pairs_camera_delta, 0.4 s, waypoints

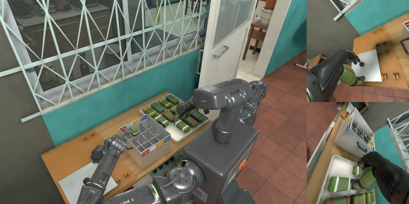R 175 105 1393, -11 60 79, -94 19 -28, 38, tips 14 11 124, 15 84 125, 6 44 74, -10 40 66, -21 39 59. L -233 284 1042, -1 78 63, 88 30 -36, 50, tips 15 -14 124, 24 -79 125, 7 -79 125, -10 -40 66, -22 -39 60. Base. Camera 1089, -1 -78 -62

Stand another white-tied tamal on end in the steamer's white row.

R: position x=+49 y=+51 z=+61 rotation rx=+0.6 ry=-15.1 rz=-13.6 grip=+1 thumb thumb_x=+0 thumb_y=+0 thumb_z=+0 index index_x=+0 index_y=+0 index_z=+0 middle middle_x=+0 middle_y=+0 middle_z=-1 ring ring_x=+0 ring_y=+0 ring_z=+0 little little_x=+0 little_y=+0 little_z=+0 | L: position x=+0 y=+0 z=+0 grip=-1 thumb thumb_x=+0 thumb_y=+0 thumb_z=+0 index index_x=+0 index_y=+0 index_z=+0 middle middle_x=+0 middle_y=+0 middle_z=+0 ring ring_x=+0 ring_y=+0 ring_z=+0 little little_x=+1 little_y=+0 little_z=-1 | base forward=+0 left=+0 turn_left=+0.0
